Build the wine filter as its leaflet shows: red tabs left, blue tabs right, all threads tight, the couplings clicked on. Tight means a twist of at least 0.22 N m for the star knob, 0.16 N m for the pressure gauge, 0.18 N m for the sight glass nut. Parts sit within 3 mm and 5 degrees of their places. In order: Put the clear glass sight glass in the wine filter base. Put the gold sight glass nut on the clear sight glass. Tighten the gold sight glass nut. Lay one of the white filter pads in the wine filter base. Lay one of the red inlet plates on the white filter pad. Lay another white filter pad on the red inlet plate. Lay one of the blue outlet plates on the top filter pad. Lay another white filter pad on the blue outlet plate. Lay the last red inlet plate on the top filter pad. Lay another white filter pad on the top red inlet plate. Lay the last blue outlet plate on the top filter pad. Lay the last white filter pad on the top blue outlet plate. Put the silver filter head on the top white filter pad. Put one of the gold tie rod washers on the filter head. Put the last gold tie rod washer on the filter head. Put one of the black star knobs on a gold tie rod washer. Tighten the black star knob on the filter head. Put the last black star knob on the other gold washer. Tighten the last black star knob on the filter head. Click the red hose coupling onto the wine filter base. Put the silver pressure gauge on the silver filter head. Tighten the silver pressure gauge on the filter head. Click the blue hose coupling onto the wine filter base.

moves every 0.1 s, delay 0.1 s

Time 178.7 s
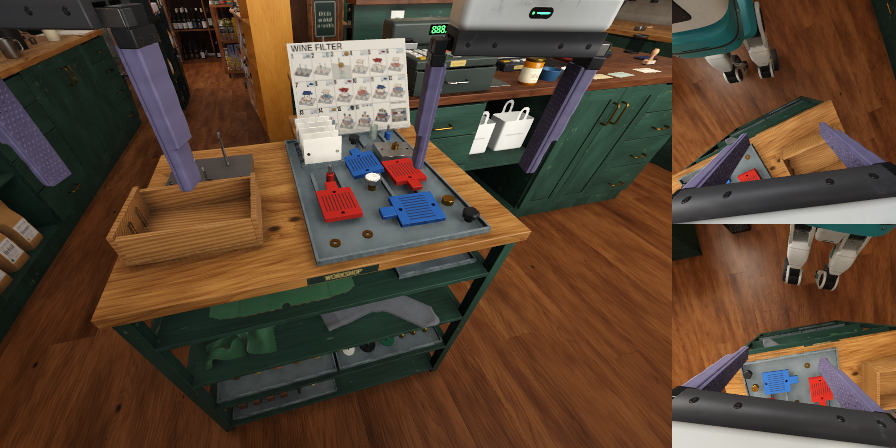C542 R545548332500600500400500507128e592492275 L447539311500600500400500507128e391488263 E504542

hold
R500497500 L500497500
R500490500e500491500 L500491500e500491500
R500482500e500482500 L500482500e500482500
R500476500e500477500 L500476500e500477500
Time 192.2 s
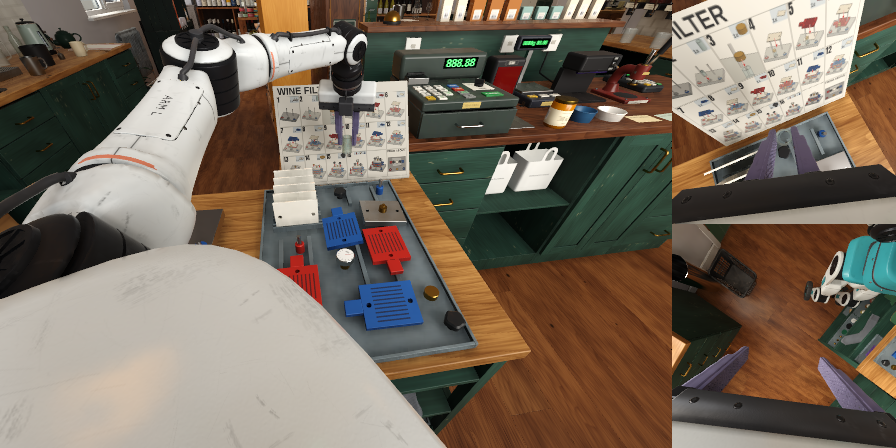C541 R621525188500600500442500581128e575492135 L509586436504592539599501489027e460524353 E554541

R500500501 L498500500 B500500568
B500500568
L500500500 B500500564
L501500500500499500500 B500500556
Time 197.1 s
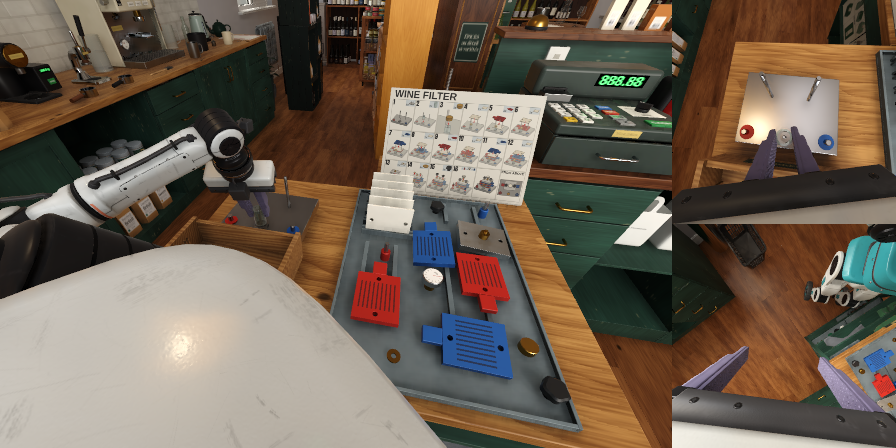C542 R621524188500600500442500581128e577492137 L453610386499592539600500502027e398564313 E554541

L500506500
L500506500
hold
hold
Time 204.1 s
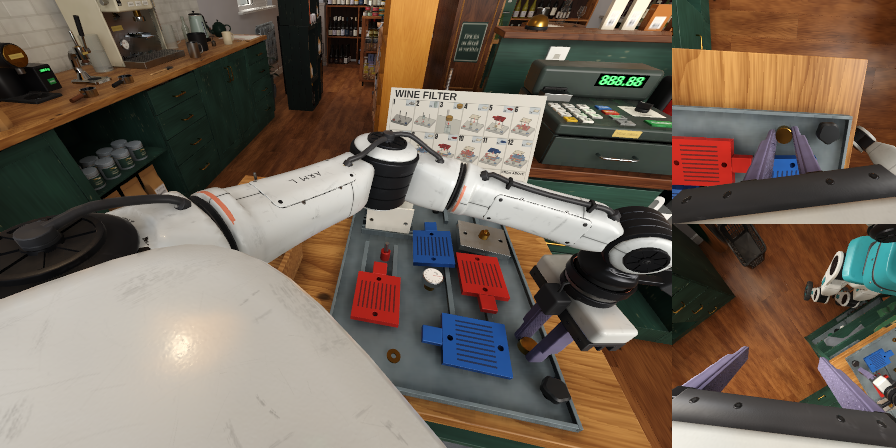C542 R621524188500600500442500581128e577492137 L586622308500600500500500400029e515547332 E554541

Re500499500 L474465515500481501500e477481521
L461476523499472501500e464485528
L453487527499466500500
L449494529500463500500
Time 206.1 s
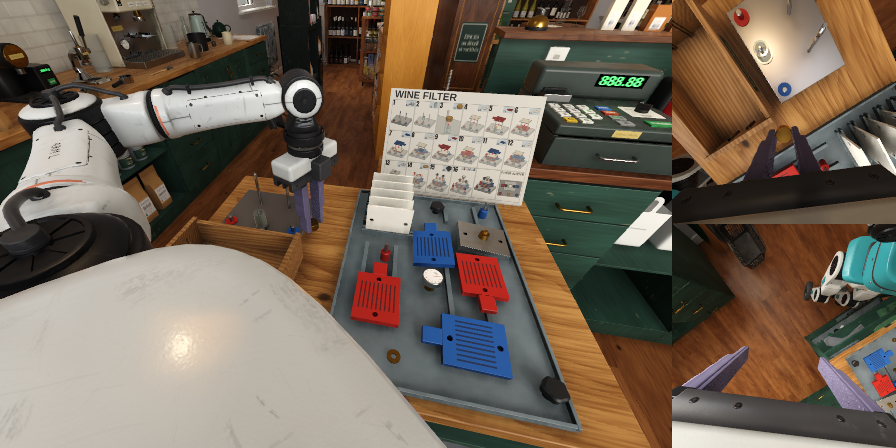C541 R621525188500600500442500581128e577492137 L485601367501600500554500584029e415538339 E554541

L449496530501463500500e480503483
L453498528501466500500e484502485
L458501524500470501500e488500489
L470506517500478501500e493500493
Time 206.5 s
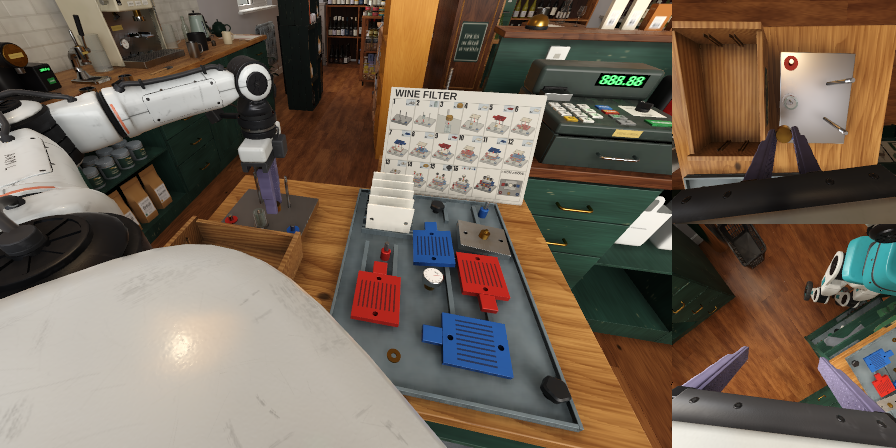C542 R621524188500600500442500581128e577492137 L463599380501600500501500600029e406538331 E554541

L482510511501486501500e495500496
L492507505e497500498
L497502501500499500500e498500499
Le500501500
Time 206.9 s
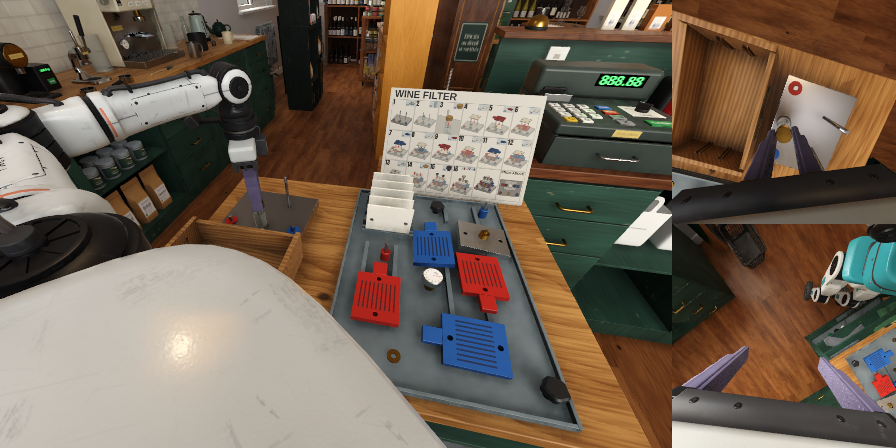C542 R621524188500600500442500581128e577492137 L454603385500600501477499597029e404538329 E554541

hold
hold
hold
hold
L500503499
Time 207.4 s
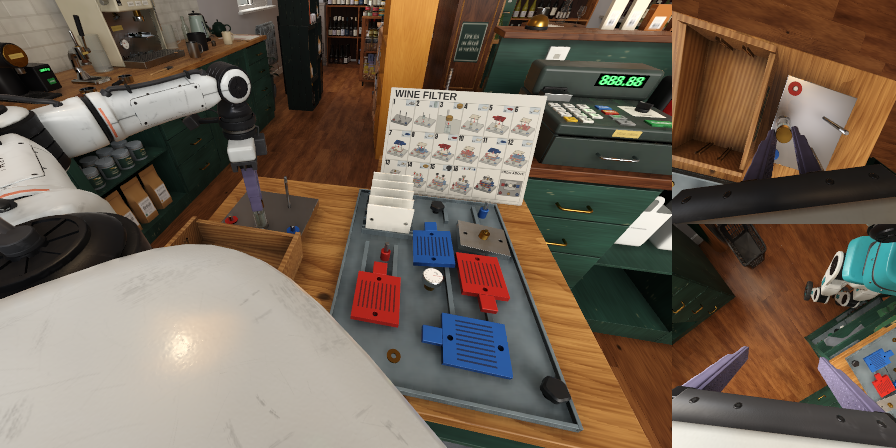C542 R621524188500600500442500581128e577492137 L454602385500600500478500597029e404538329 E554541

L500506499
L500507499
L500506500
L500505500
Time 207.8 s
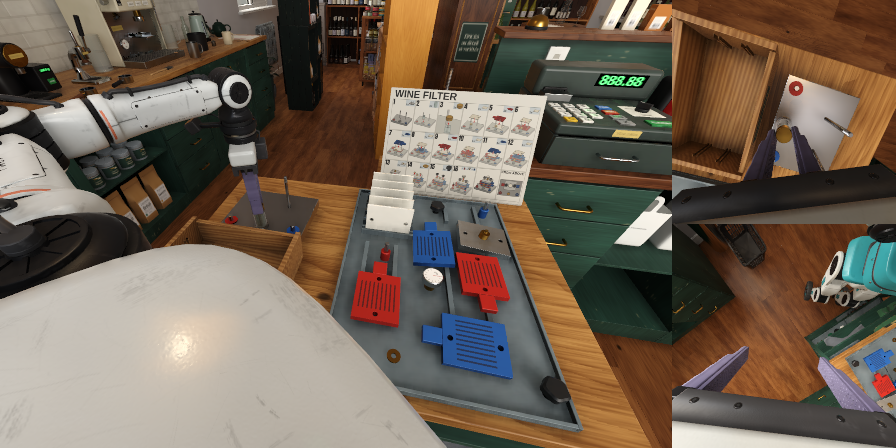C542 R621524188500600500442500581128e577492137 L454605385500600500478500597029e403538329 E554541

L501504500
L501503500
hold
hold
L501502500500521500500
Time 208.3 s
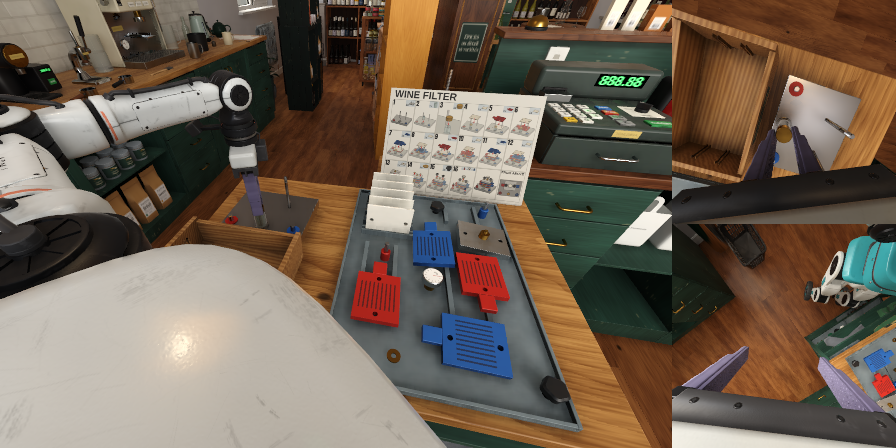C541 R621524188500600500442500581128e577492137 L453605385500600500478500597029e404538329 E554541

L501501500500543500500
L501500500500552500500
L501500500500553500500
L501500500500552500500e500502502
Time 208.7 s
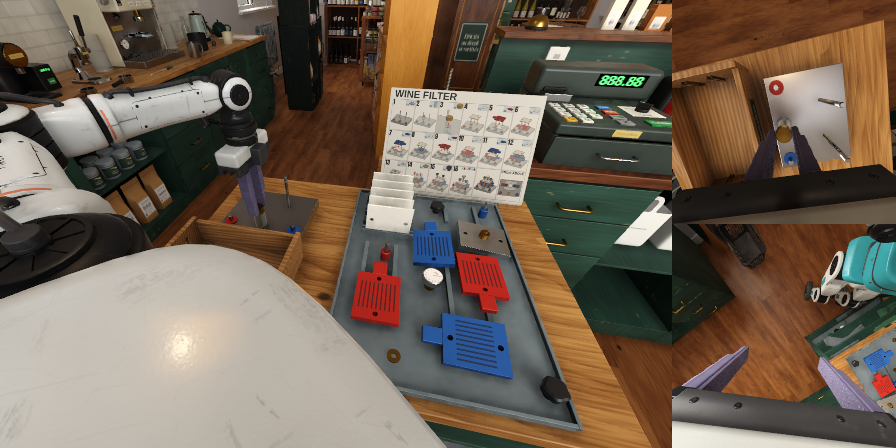C541 R621524188500600500442500581128e577492137 L453605385500600500537500593029e404538329 E554541

L501500500500552500500
L501500500500552500500
L501500500500552500500
L501500500500552500500e501502502
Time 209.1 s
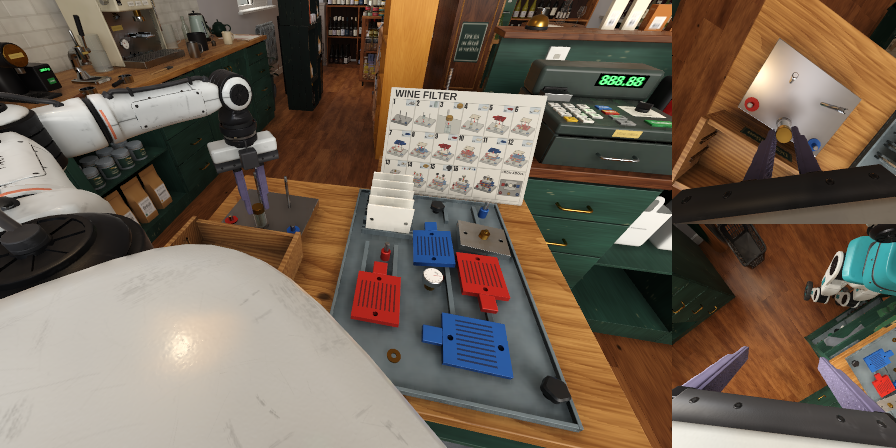C541 R621524188500600500442500581128e577492137 L453605385500600500592500540029e403538329 E554541

L501500500500553500500
L502500500500553500500
L502500500500549500500
L502498500500530500500
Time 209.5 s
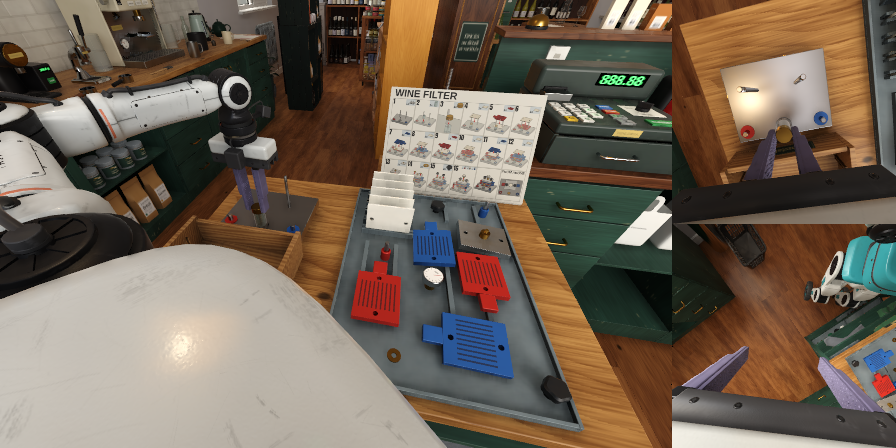C541 R621524188500600500442500581128e577491137 L453605385500600500593500464029e404537329 E554541

L502497500500511500500
hold
hold
hold
hold
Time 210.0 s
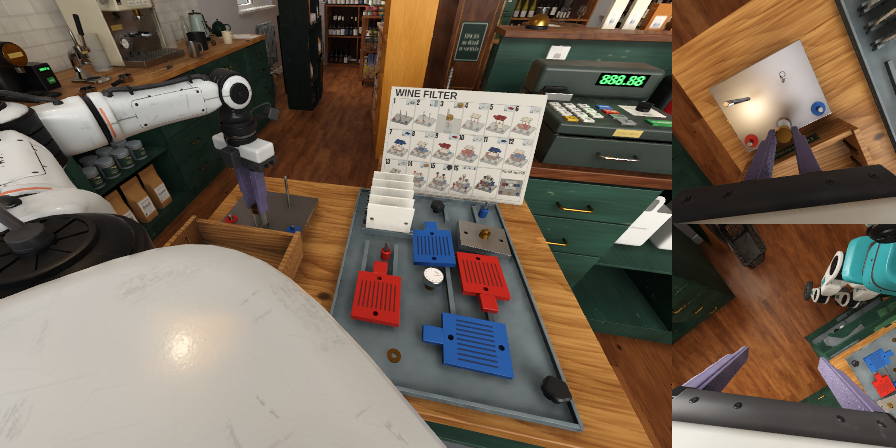C542 R621524188500600500442500581128e577491137 L453605385500600500585500447029e404537329 E554541

hold
L502498500
L502500500500499500510
L502500500500499500509
hold
L502500500500500500500
hold
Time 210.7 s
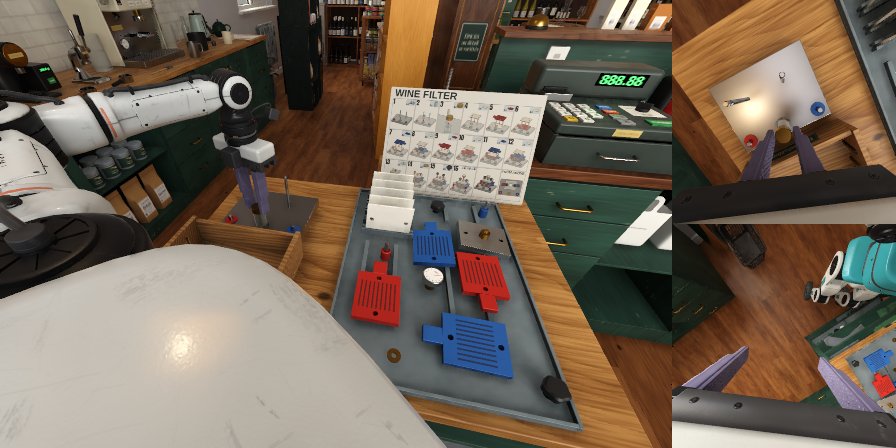C542 R621524188500600500442500581128e577491137 L454605385500600499585500447039e404537329 E554541

hold
hold
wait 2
L500500501501477500500
Re500500499 L500500501501454500500e500503500
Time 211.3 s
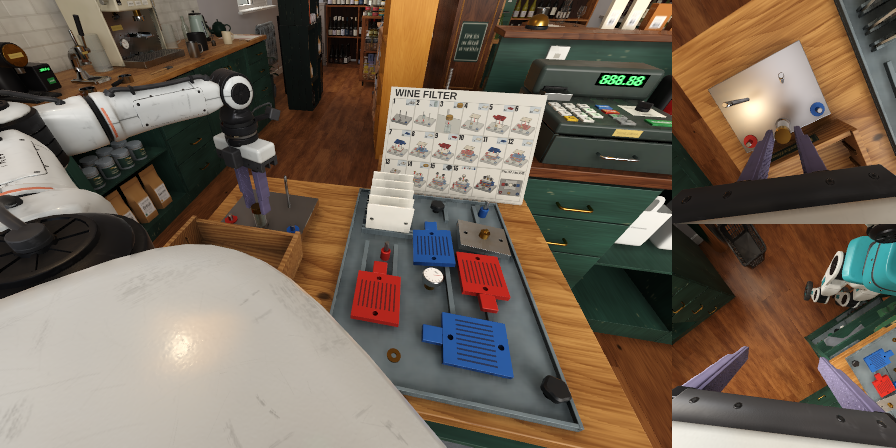C541 R621524188500600500442500581128e577491137 L454605385500600500585500447038e404537329 E554541

L499500500500445500500
L500500500500445500500
L500501500500445500500
L501500499500445500500
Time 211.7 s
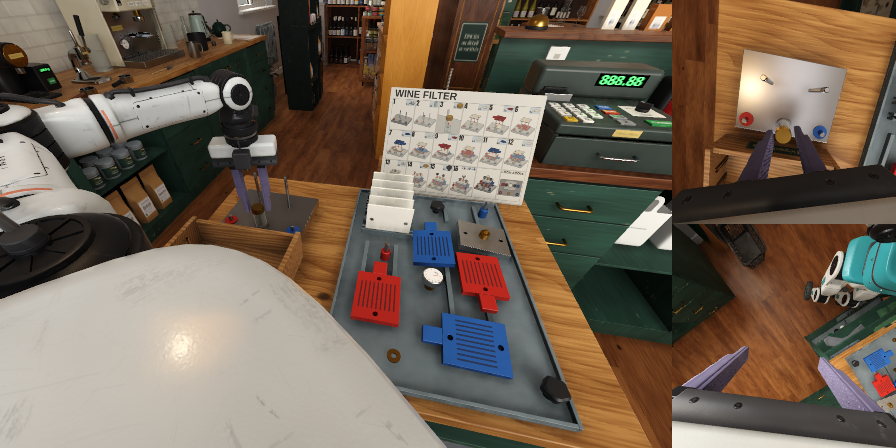C542 R621524188500600500442500581128e577492137 L454605385500600500598500520038e404538329 E554541

L500500500500445500500e499502500
L499500500500445500500
L500500500500445500500
L500500500500445500500
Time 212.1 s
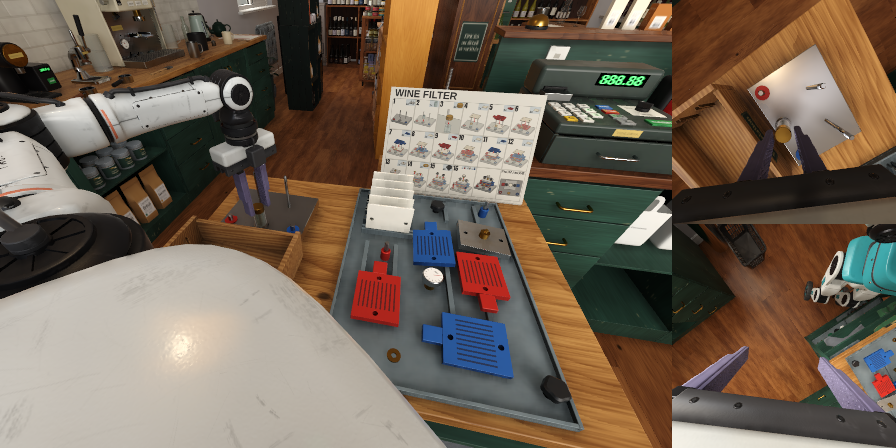C541 R621524188500600500442500581128e577492137 L454605385500600500552500585038e404538329 E554541

Re500500499 L500500500500445500500e500502500
L500500500500445500500
L500500500500445500500
L500500500500445500500
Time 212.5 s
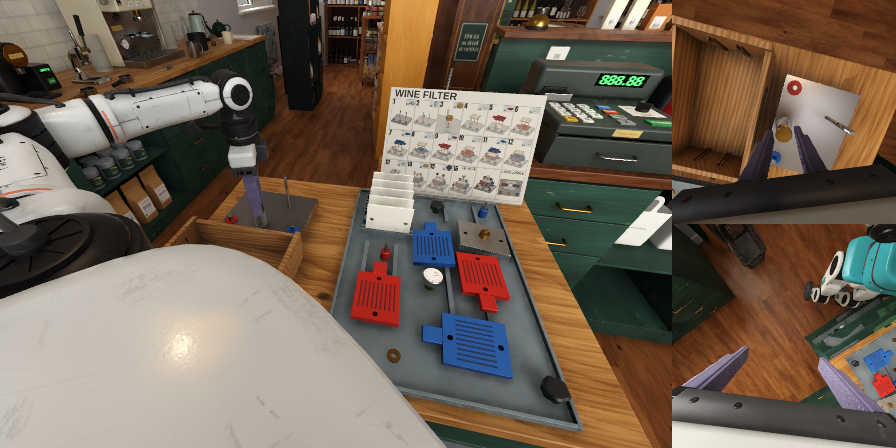C541 R621524188500600500442500581128e577492137 L454605385500600500472500596038e404538329 E554541

L500500500500445500500
L500500500500445500500e499502500
L500500500500445500500
L501500500500445499500
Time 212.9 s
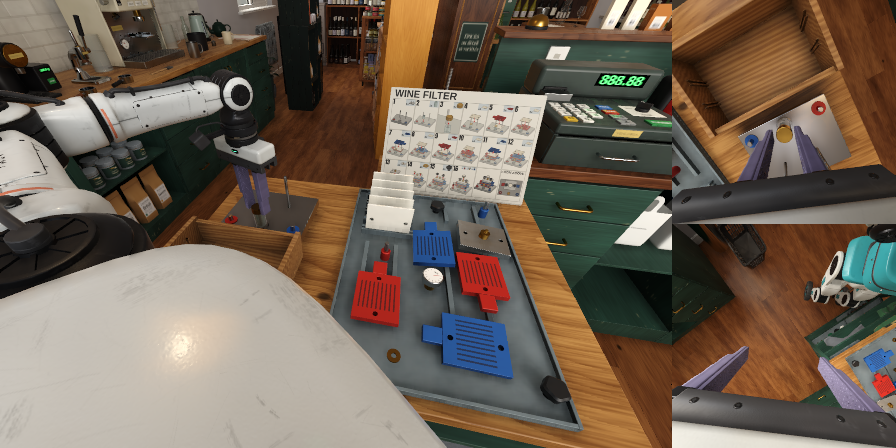C541 R621524188500600500442500581128e577492137 L454605385500600500410500544038e404537329 E554541

L501500500500445499500
Re500500499 L500500500500445500500e500502500
L499500500500445500500
L500500500500445500500
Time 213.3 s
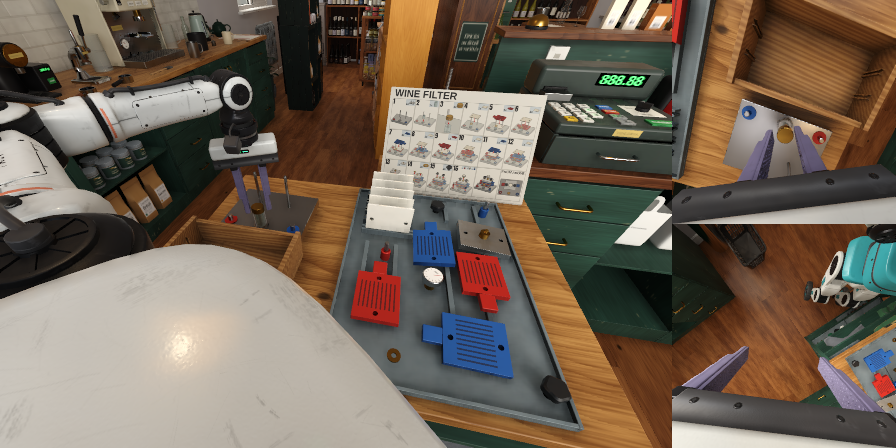C541 R621524188500600500442500581128e577492137 L454605385500600500407500464038e404538329 E554541

L500500500500445500500
L500500500500445500500e500501501
L500500500500445500500
L500500500500445500500
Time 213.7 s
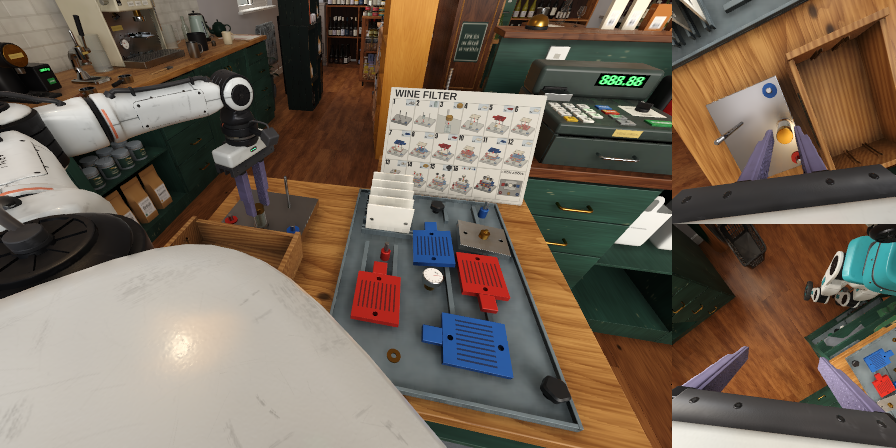C541 R621524188500600500442500581128e577492137 L454605385500600500464500407038e404538329 E554541

L500500500500445500500
Re500500499 L500500500500448500462e499503499
L500500500501468500500
L500500500501489500500
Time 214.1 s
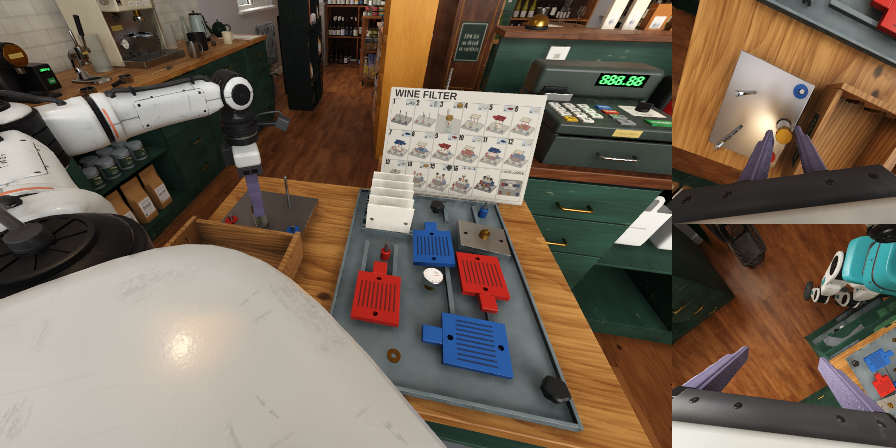C541 R621524188500600500442500581128e577492137 L454606385499600499542500409038e404538329 E554541

hold
L500500499
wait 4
L500500499499523500500
L500500499499546500500
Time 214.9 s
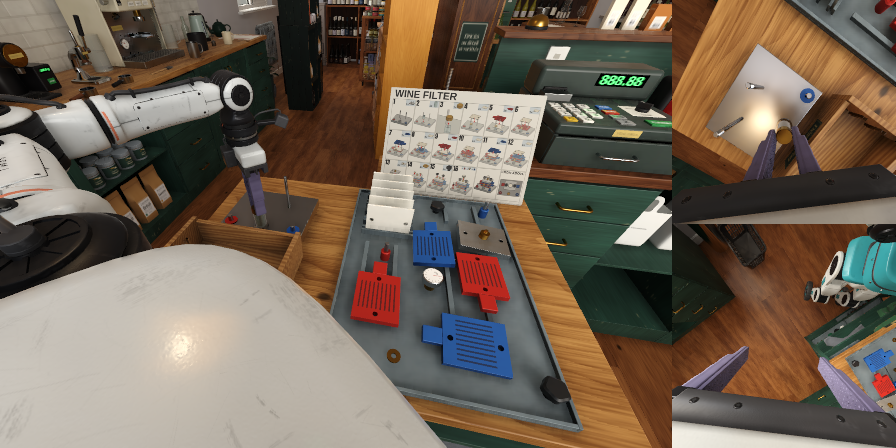C542 R621524188500600500442500581128e577492137 L454606385500600500551501414029e404538329 E554541

L500500499500555500500
L500500500500555500500
L500500500499555500500e500502501
L500500500500555500500
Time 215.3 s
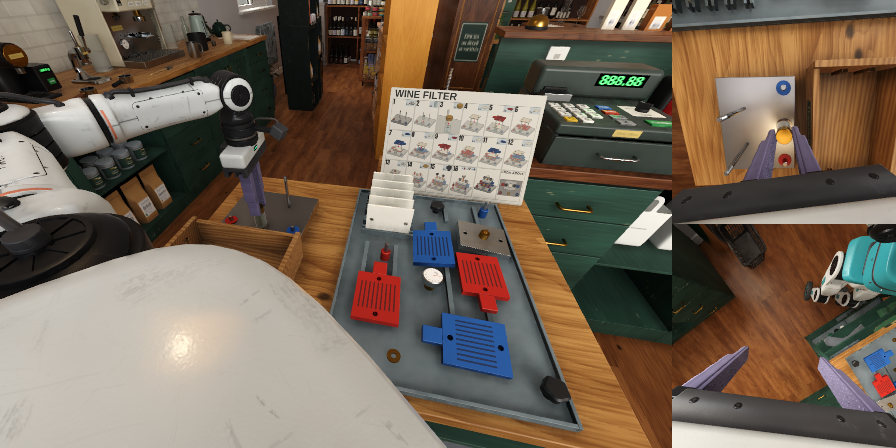C541 R621524188500600500442500581128e577492137 L454606385500600500479500402029e404537329 E554541

L500500501500555500500
L500500501500555500500
L500500501500555500500
Re500500499 L501500502500555501500e501503501
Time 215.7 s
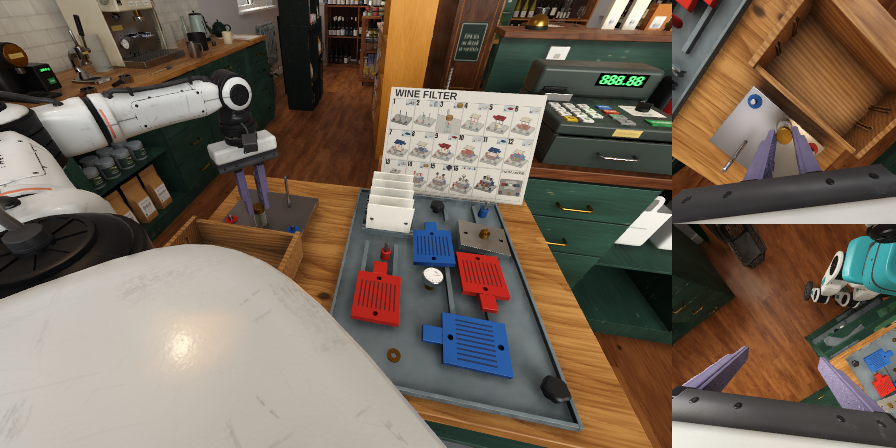C541 R621524188500600500442500581128e577492137 L454605385500600500414500449029e403537329 E554541

L501500502500556500500
L501500502500556500500
L502500502501555500500
L502500502501555499500
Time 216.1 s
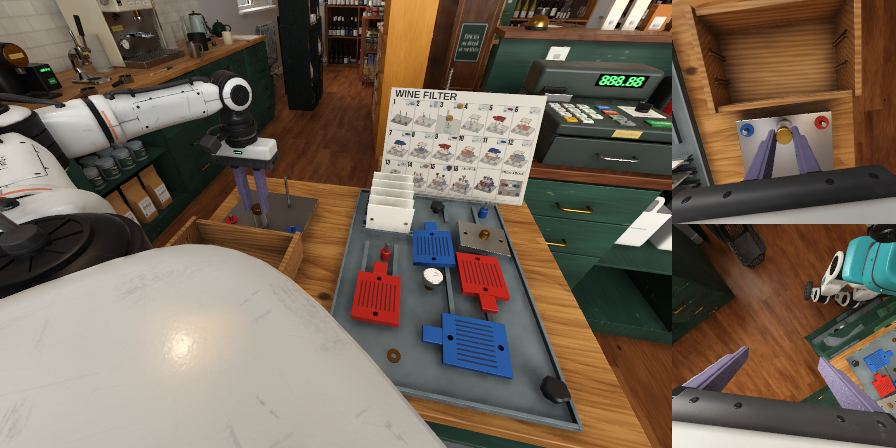C541 R621524188500600500442500581128e578492137 L453606385500600499404500530029e404538329 E554541

L502500502501555499500e500502501
L503500502501555499500
L503500501500556499500
L503500501500556499500
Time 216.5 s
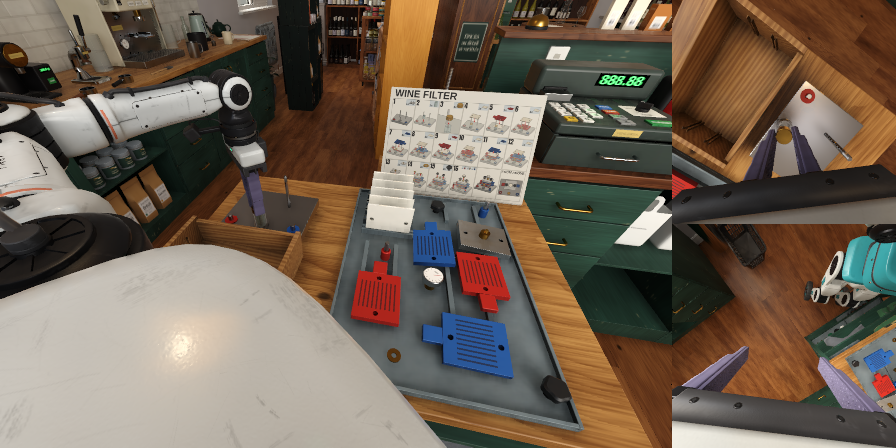C541 R621524188500600500442500581128e578492137 L453605385499600500457500590029e404538329 E554541

L503500501500556499500
L503500500500555499500e501502500
L503500500500555499500
L503500499500556499500
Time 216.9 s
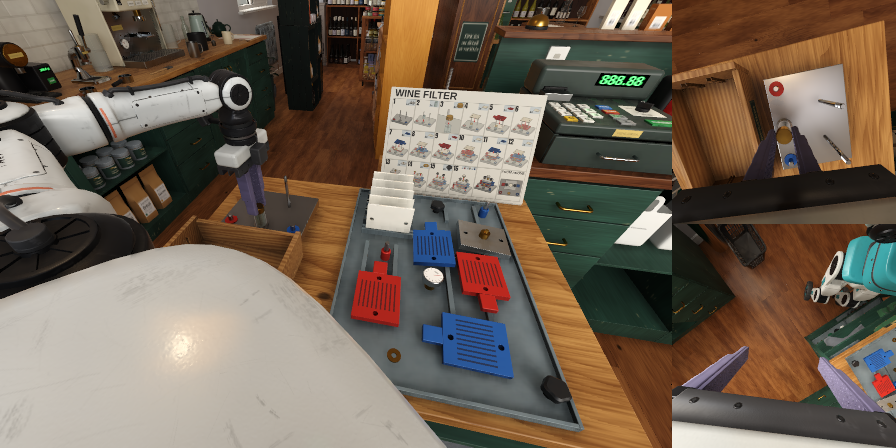C541 R621524188500600500442500581128e578492137 L453605385499600500538500593029e404537329 E554541

L503500499500556499500
Re500500499 L503500499499555500500e501502501
L503500499499555500500
L502500498499556500500
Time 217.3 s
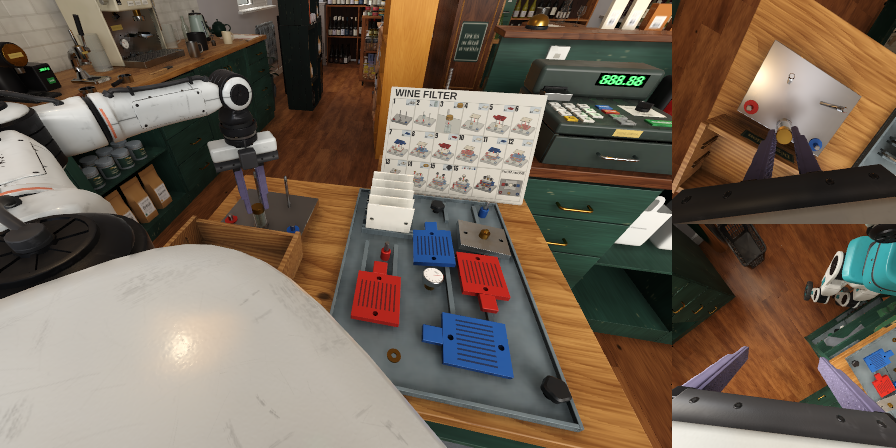C542 R621524188500600500442500581128e578492137 L453606385499600500594500535029e404538329 E554541

L502500498499556500500
L502500498499551500510
L501500498499532500509e500502501
L501500499500512500500
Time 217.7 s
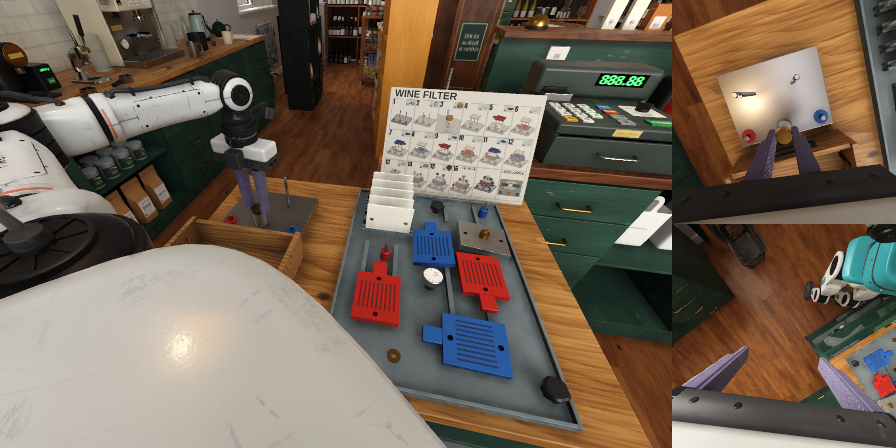C542 R621524188500600500442500581128e578492137 L453606385500600500590500456029e404537329 E554541

hold
hold
hold
hold
hold
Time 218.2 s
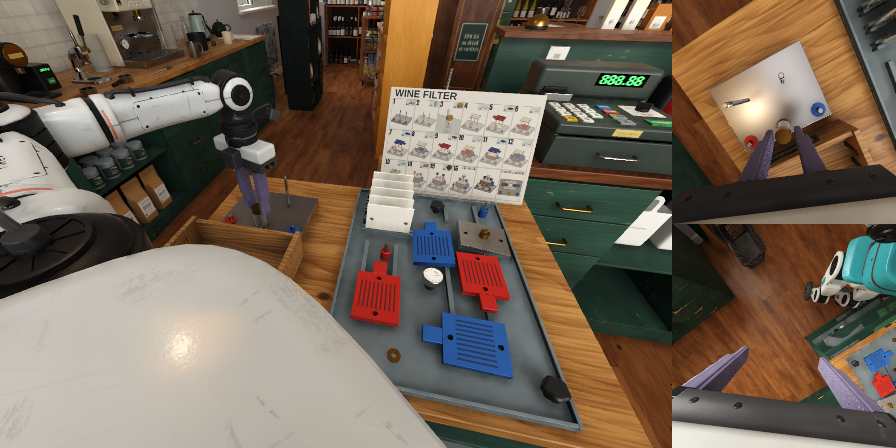C542 R621524188500600500442500581128e578492137 L454606385500600500585501447038e404538329 E554541

L500500499500477500500
L500500500500454500500
L500500500500445500500
Re500500499 L500500500500445500500e500502500
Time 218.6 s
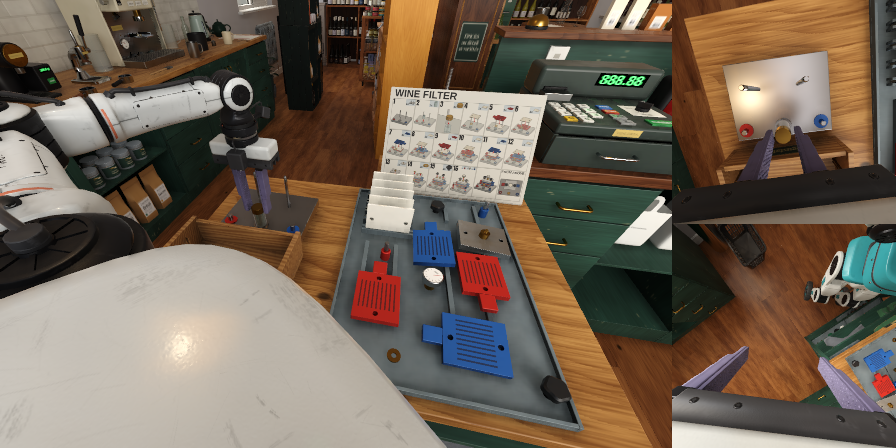C541 R621524188500600500442500581128e578492137 L454605385500600500599500488038e404537329 E554541

L500500500500445500500
L500500500500445500500
L500500500500445500500
L500500500500445500500e499502500
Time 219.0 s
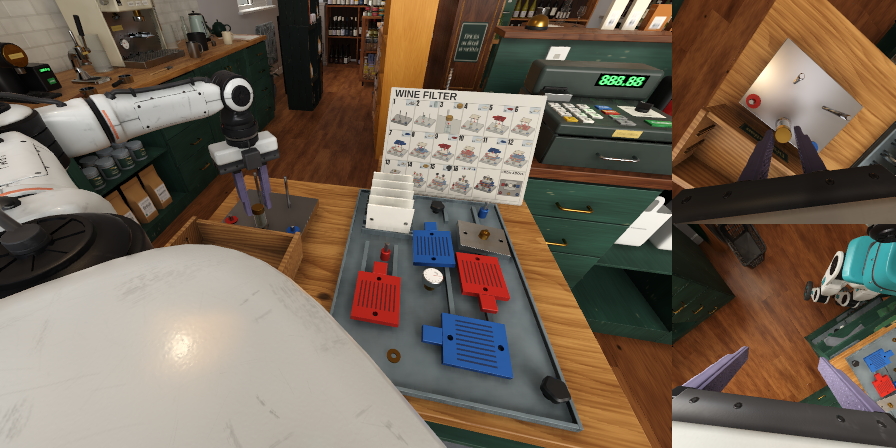C541 R621524188500600500442500581128e578492137 L454606385500600500576500565038e404538329 E554541

L500500500500445500500
L500500500500445500500
L500500500500445500500
L500500500500445500500e499501500
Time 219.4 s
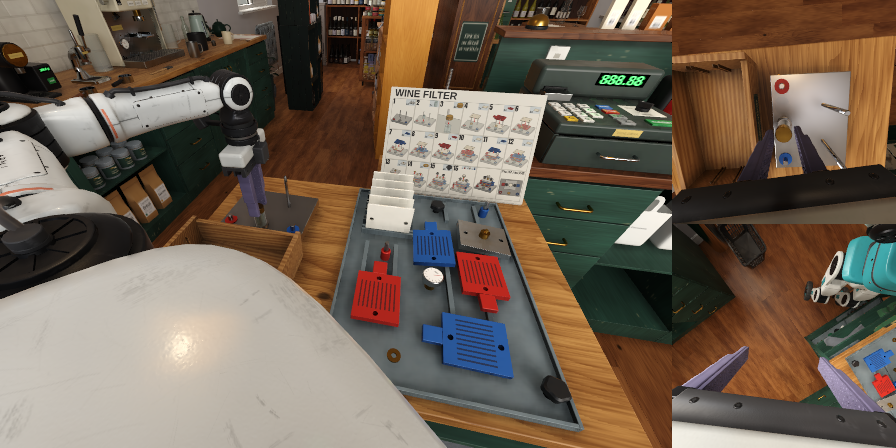C542 R621524188500600500442500581128e578492137 L454605385500600500503500600038e404537329 E554541

L500500500500445500500
L500500500500445500500
L500500500500445500500
Re500500499 L500500500500445500500e500502500
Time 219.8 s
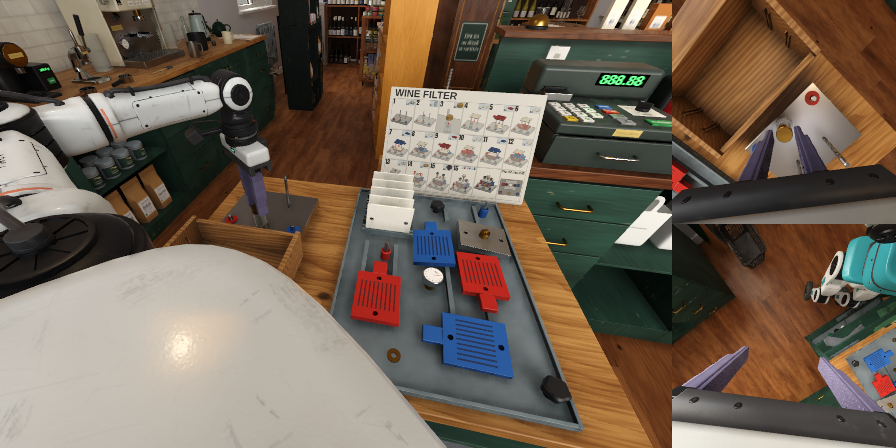C542 R621524188500600500442500581128e578492137 L454605385500600500429500570038e404537329 E554541

L500500500500445500500
L500500500500445500500
L500500500500445500500
L500500500500445500500e499501500
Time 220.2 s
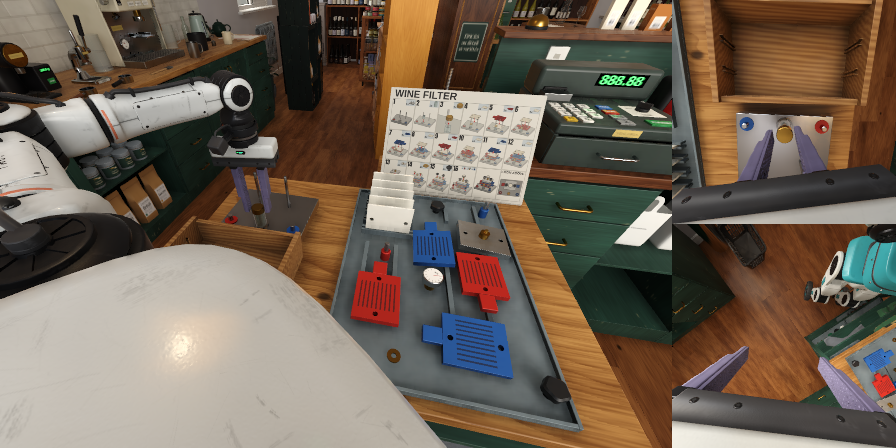C542 R621524188500600500442500581128e578492137 L454606385500600500400500495038e404538329 E554541

L500500500500445500500
L500500500500445500500
L500500500500445500500
Re500500499 L500500500500445499500e499503499
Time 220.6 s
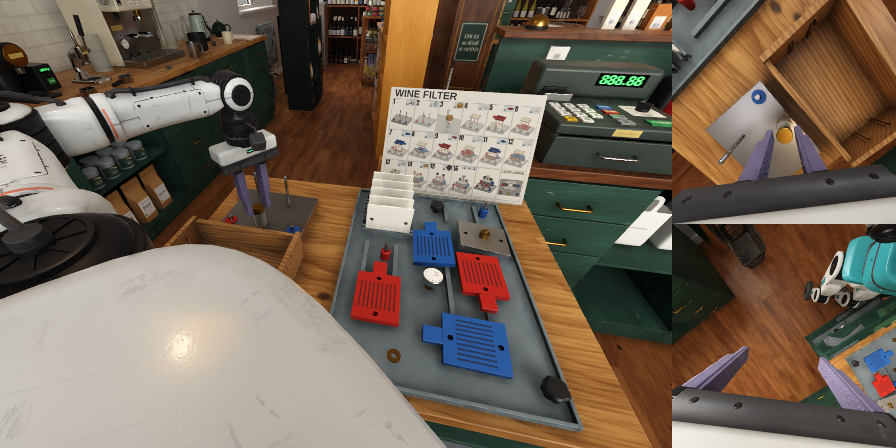C542 R621524188500600500442500581128e578492137 L454606385499600500436499423038e404537329 E554541

L500500500501445499500
L500500500500445500500
L500500500500445500500
L501500500500449500462
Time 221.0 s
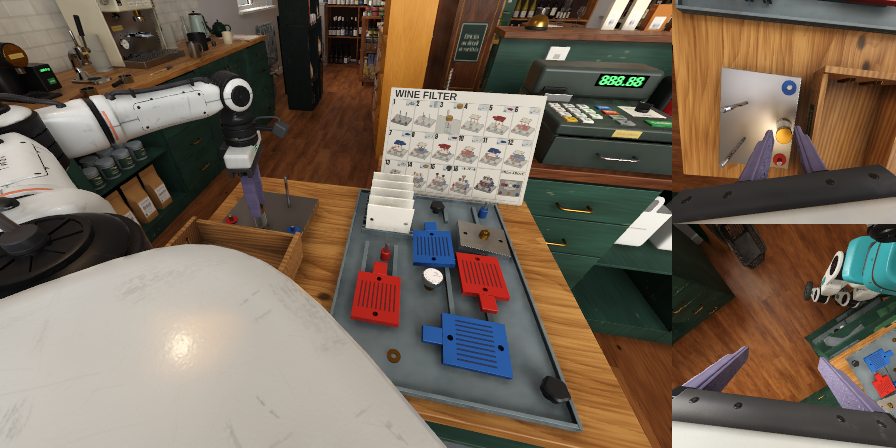C541 R621524188500600500442500581128e578492137 L454606385500600500514500401038e404538329 E554541

L500500500500468500500
L500500500500488500500
hold
hold
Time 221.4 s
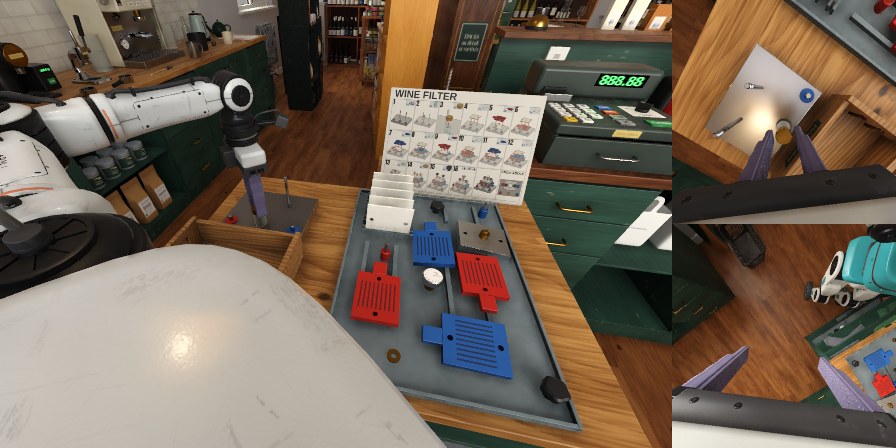C541 R621524188500600500442500581128e578492137 L454606385500600500551500414034e404537329 E554541

hold
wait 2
L500500499500523500500e499503500
L500500499500546500500
L500500499500555500500
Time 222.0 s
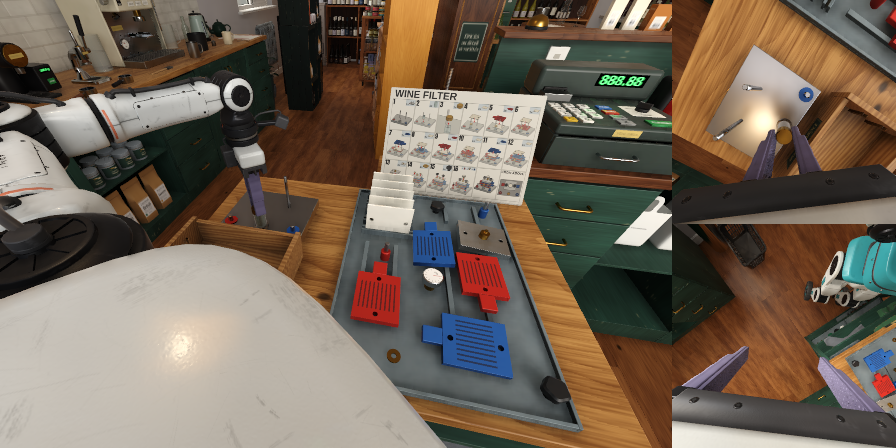C542 R621524188500600500442500581128e578492137 L454606385500600500539500408029e404538329 E554541

L500500500500555500500
Re500500499 L500500500500555500500e500502500
L500500501500555500500
L500500501500555500500
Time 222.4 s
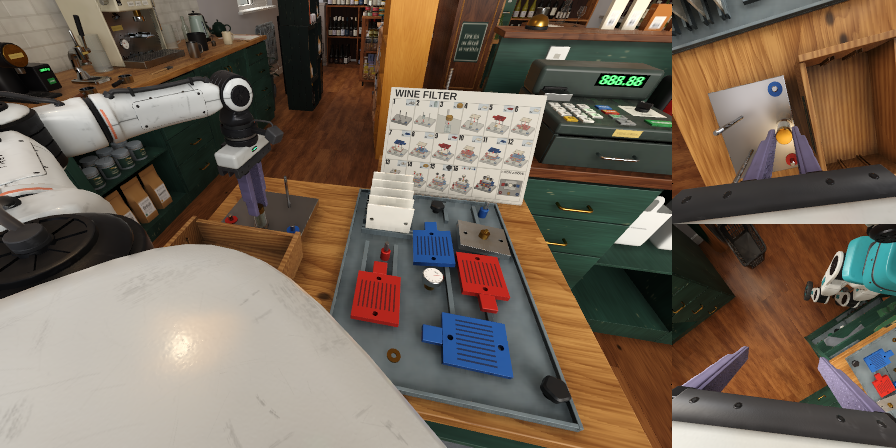C541 R621524188500600500442500581128e578492137 L454606385500600500459500409029e403538329 E554541

L500500501500555500500
L500500501500555500500
L501500502500555500500e501502502
L501500502500555500500
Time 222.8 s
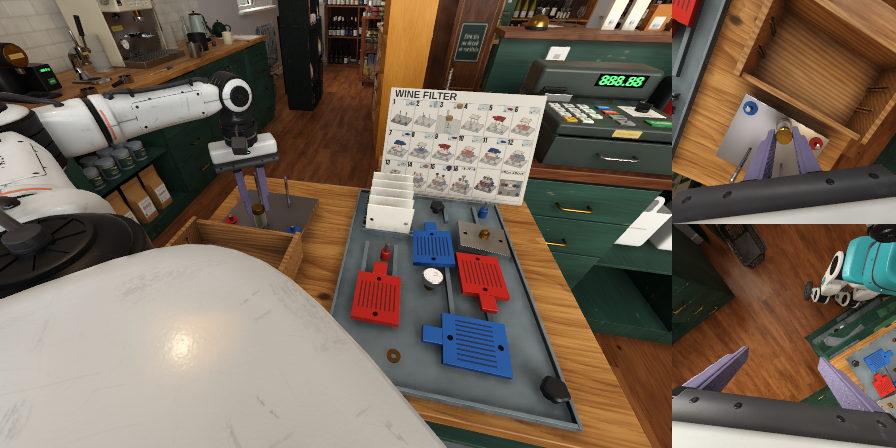C541 R621524188500600500442500581128e578492137 L454606385500600500405500469029e403537329 E554541

L501500502501556500500
L502500502501556500500
L502500502501555500500e500501501
L502500502501555500500
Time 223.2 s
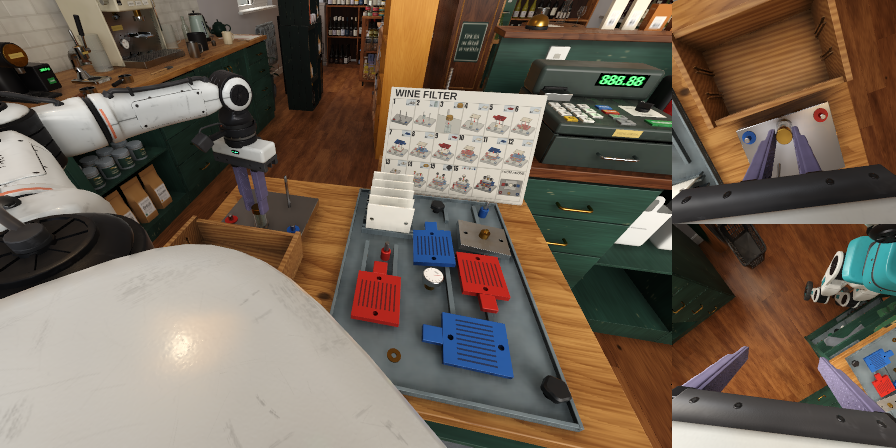C541 R621524188500600500442500581128e578492137 L453606385500600499413500549029e404537329 E554541

L503500502501555499500
L503500501501555499500
L503500501500556499500e500502501
Re498497499 L503500501500556499500
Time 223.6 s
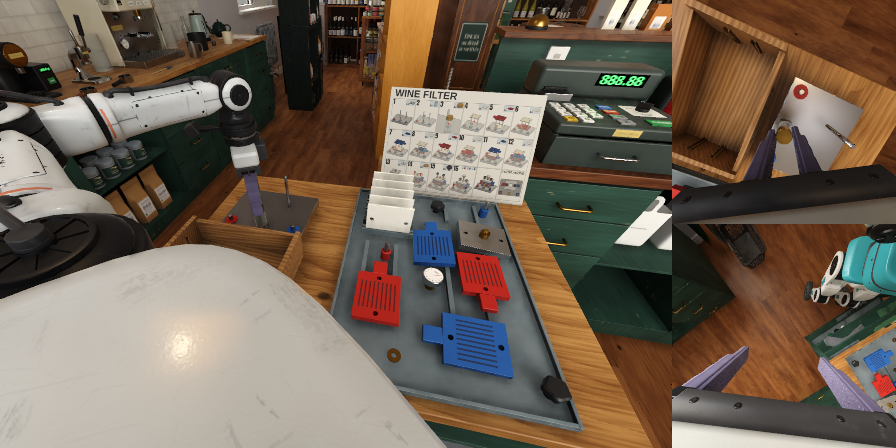C541 R621524188500600500442500581128e578492137 L453606385500600500476500597029e404537329 E554541

L504500500500555499500e500501501
L504500500500555499500e500501501
L503500499500556499500e500501501
L503500499500556499500
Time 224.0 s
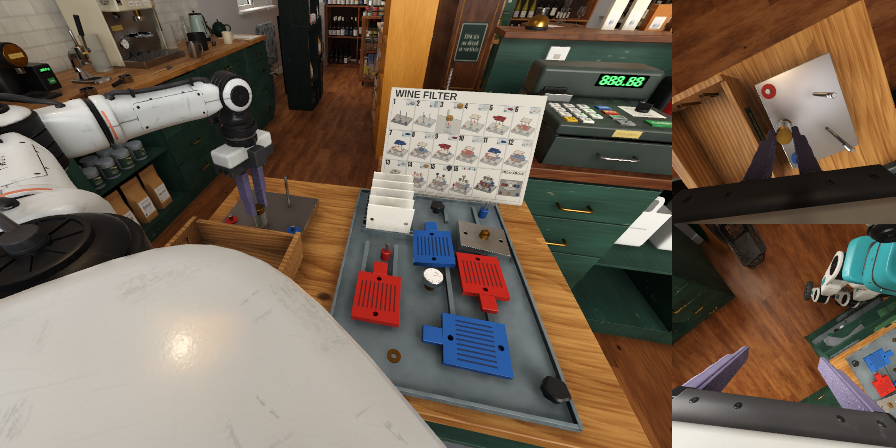C542 R621524188500600500442500581128e577492137 L453606385499600500556500583029e404538329 E554541

L503500499500555500500
L503500499499555500500
L502500498499555500500e500502501
L502500498499556500500
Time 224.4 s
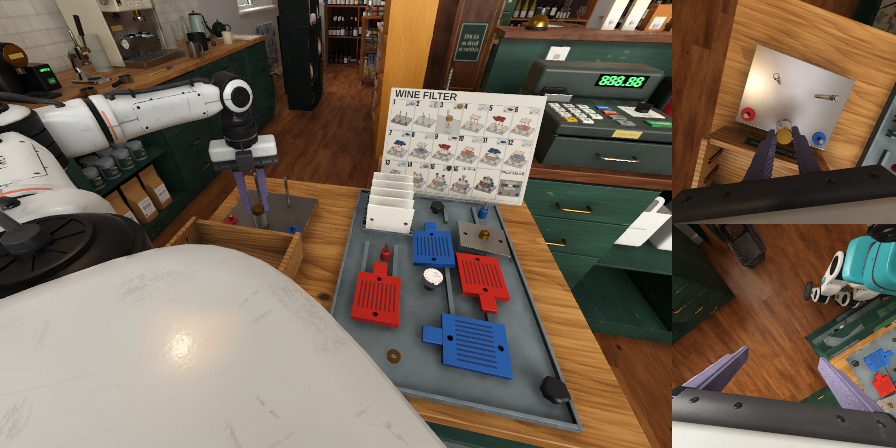C542 R621524188500600500442500581128e577492137 L453606385500600501599500515029e404538329 E554541

L502500498499552500510
L501500498499532500509
L501500498499512500500
hold
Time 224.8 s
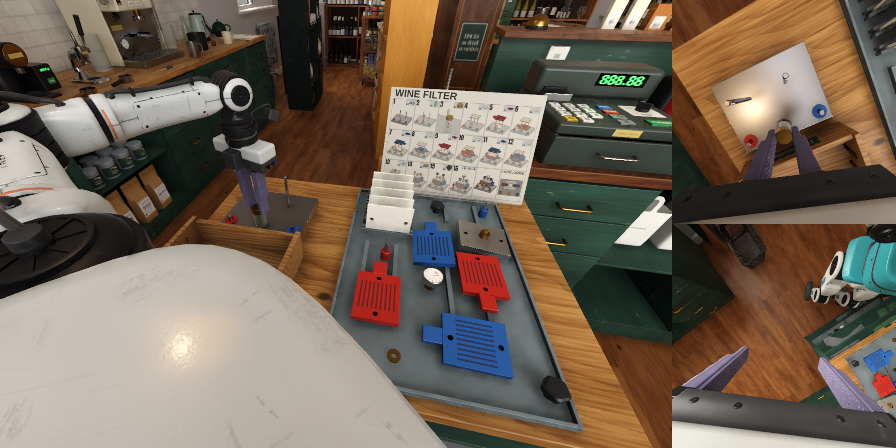C542 R621524188500600500442500581128e577492137 L454606385500600500586500448029e404537329 E554541

hold
L500500500500499500500
hold
hold
hold
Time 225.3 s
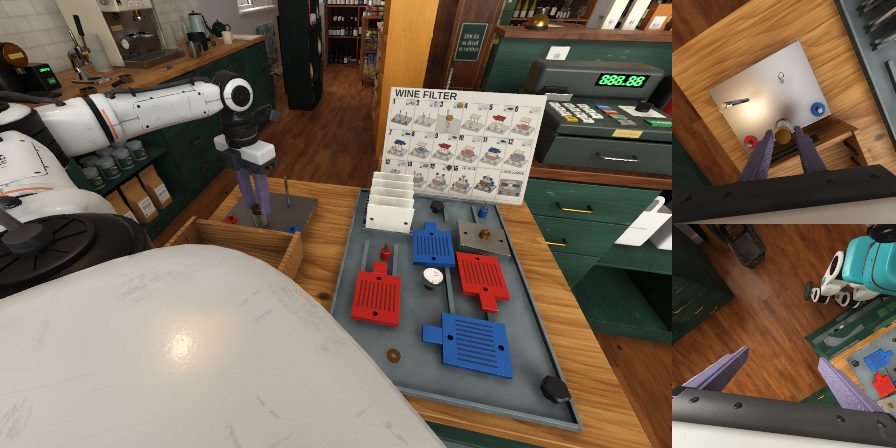C542 R621524188500600500442500581128e577492137 L454606385500600500585500447038e404537329 E554541

L500500500500477500500
L500500500500454500500e499502500
L500500500500445500500
L500500500500445500500
